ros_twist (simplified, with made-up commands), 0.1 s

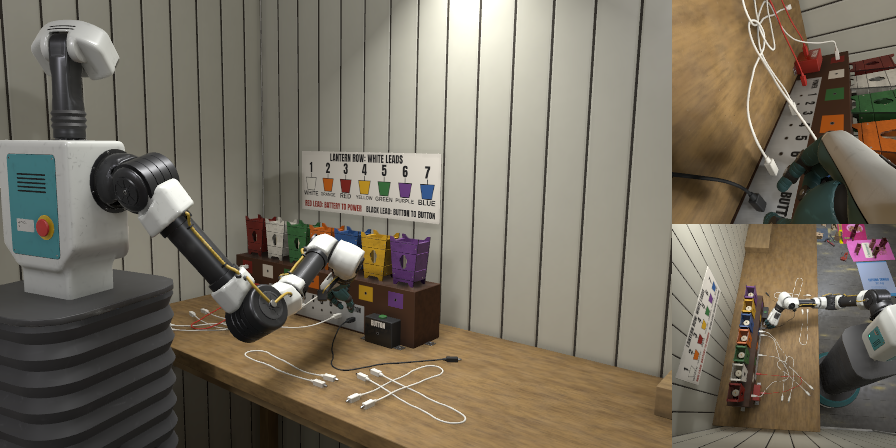R 553 -345 85, 58 -16 -79, 30 95 2, 11, tips 15 28 124, 15 66 126, 7 43 73, -10 41 62, -21 38 58. Base. Camera -829 -1026 530, 88 45 -14, 46 -89 0

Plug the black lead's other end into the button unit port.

twist: {linear: {x: -0.094, y: -0.091, z: 0.071}, angular: {x: 0.34, y: 0.29, z: -0.47}}
gripper: {position: 0.011}
thumb: {thumb_x: 0.000, thumb_y: 0.000, thumb_z: 0.000}
index: {index_x: 0.000, index_y: 0.000, index_z: 0.000}
middle: {middle_x: -0.009, middle_y: 0.006, middle_z: 0.010}
ring: {ring_x: 0.000, ring_y: 0.000, ring_z: 0.000}
little: {little_x: 0.000, little_y: 0.000, little_z: 0.000}
cmd_vel: {linear: {x: 0.000, y: 0.000}, angular: {z: 0.00}}
